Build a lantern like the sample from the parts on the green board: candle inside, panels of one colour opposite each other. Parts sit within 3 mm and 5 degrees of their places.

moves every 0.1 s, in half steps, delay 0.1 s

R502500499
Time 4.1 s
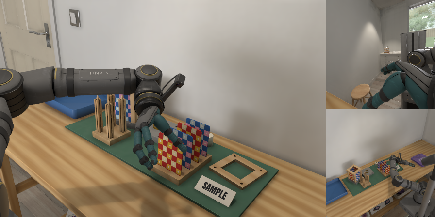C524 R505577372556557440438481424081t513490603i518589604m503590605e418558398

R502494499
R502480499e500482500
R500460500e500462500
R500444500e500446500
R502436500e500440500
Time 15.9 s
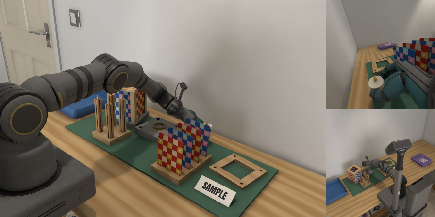C524 R541621485581557514517500401033t512516604i518561606m503561605e466561444

R469482546500450500500
R466486541500450502500
R461488536501450502500
R456490531501450502500
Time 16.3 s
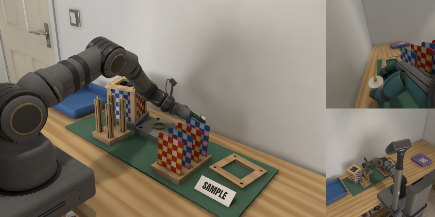C524 R536618494574557535542500409033t513516605i517561606m503561605e465549442

R451492523500450500500
R446494518500450500500
R444496511500450500500
R442496509500450502500
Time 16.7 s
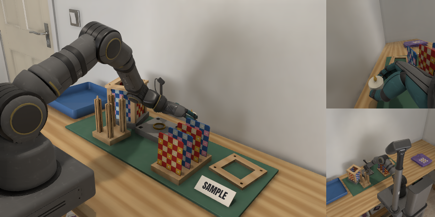C524 R528617498562557554565500424033t513516605i517561606m503561605e462539440

R441496507500450502500
R437496504500450502500
R432496502500450502500
R428496500500450502500
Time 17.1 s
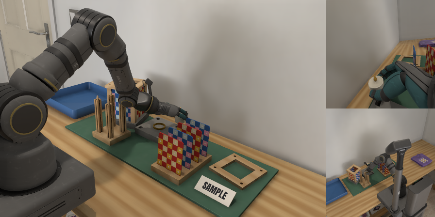C524 R518616500545557568583500445033t513516605i517561606m503561605e460531436

R426498499500450500500
R426500499500450500500
R433504499500452500500
R447514498500464500500
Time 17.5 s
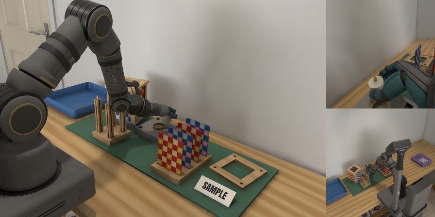C524 R506616501526557578595500469033t513516605i517561606m503561605e458525432

R466524498500476502500
R484522500
hold
hold
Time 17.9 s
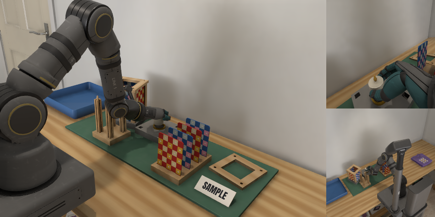C524 R500619500515558580598500482033t513516605i517561606m503561605e459525431

Rt500509499i500494499m500497500
hold
hold
hold
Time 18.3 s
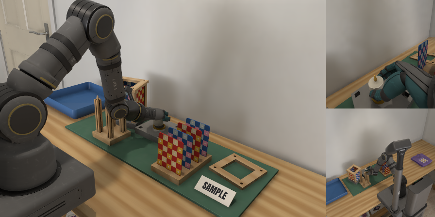C524 R500620501514558580598500482033t512516605i518561606m503561606e459525431

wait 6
R504500499
R506502499495500503500
R506504499493500503500
R504506499
R502506499
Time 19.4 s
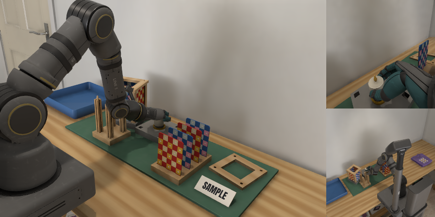C524 R500620501514559579598501482033t512516605i518561606m503561606e459525431

R502506499
R502508499
R502510499
R502510500
